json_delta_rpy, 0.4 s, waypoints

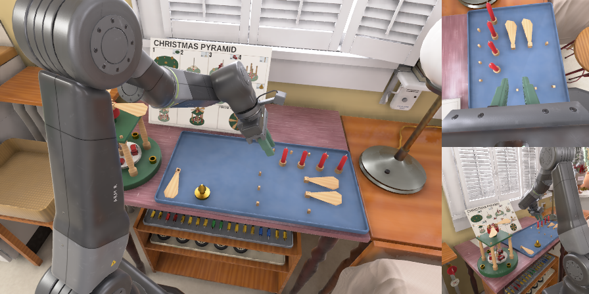R 574 -119 128, 18 -48 -86, -92 -38 2, 25. Base. Camera 61 -282 643, 60 38 -70, 54 -84 1

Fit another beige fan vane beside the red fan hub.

{"arm": {"position": {"x": 44.7, "y": -103.6, "z": -67.8}, "rotation": {"roll": 1.0, "pitch": -0.7, "yaw": 1.0}}, "base": {"forward": -0.1, "left": 0.2, "turn_left": 0.0}}
